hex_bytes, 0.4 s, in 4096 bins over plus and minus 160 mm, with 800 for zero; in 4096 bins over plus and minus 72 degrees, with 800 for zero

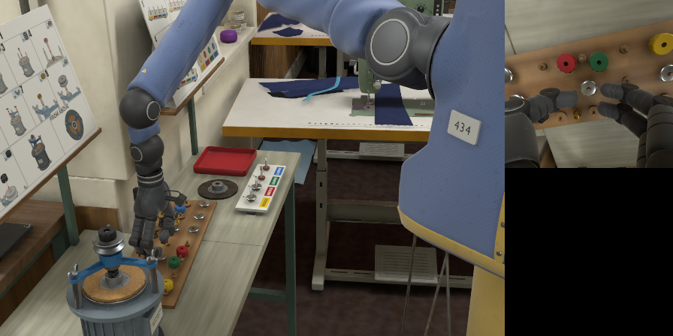R -262 887 1395, 0 100 0, -40 0 -91, 27, tips 0 -26 158, 15 24 160, -15 24 160. Base. Camera 936, -2 44 90, 100 4 0

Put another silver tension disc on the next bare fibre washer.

7FD7FA834800800800D12800800800800800800800800800800800800
